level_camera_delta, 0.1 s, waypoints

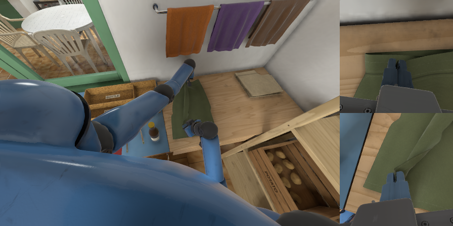R 93 650 280, -31 85 43, 81 0 59, 3. L 126 682 701, 2 93 37, 100 0 -6, 5. Base. Head 22 60. Camera 1537, 0 87 50, 100 0 0

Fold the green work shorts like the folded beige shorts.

R486517496499499500499 L495506500501500500498 B500499500 E500500
